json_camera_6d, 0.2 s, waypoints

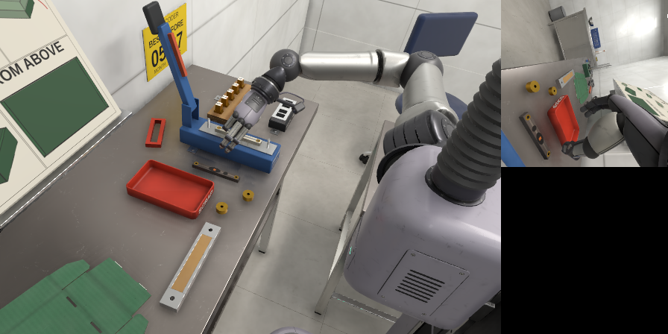R -42 -58 830, -58 64 51, -28 44 -86, 55, tips 13 6 104, 20 73 105, 6 73 105, -9 34 55. Base. Camera 645, 10 -72 -69
{"arm": {"position": [-0.042, -0.058, 0.830], "rotation": [0.768, 0.637, 0.071, -0.282, 0.435, -0.855], "gripper": 0.055, "thumb": [0.013, 0.006, 0.104], "index": [0.020, 0.073, 0.105], "middle": [0.006, 0.073, 0.105], "ring": [-0.009, 0.034, 0.055]}, "base": [0.000, 0.000, 0.000]}

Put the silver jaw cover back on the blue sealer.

{"arm": {"position": [-0.059, -0.008, 0.775], "rotation": [0.767, 0.637, 0.071, -0.278, 0.431, -0.858], "gripper": 0.055, "thumb": [0.012, 0.006, 0.104], "index": [0.020, 0.073, 0.105], "middle": [0.006, 0.073, 0.105], "ring": [-0.009, 0.034, 0.055]}, "base": [0.000, 0.000, 0.000]}
